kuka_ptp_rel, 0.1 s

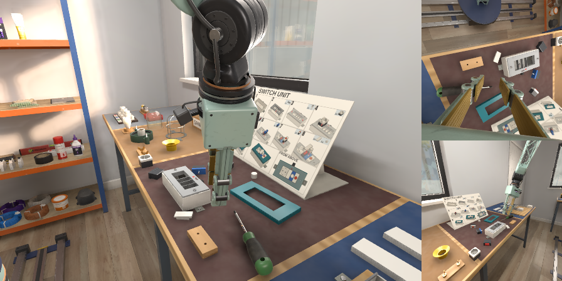R joints 34 34 110 27 45 -34, 652 -293 111, 10 32 -94, 35 87 34, 50. Torso joints 92. Base. Camera 412 -710 390, 45 83 -33, 87 -48 -3

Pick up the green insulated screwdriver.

PTP_REL {A1 1.30, A2 0.90, A3 -1.24, A4 1.05, A5 1.90, A6 -7.75}
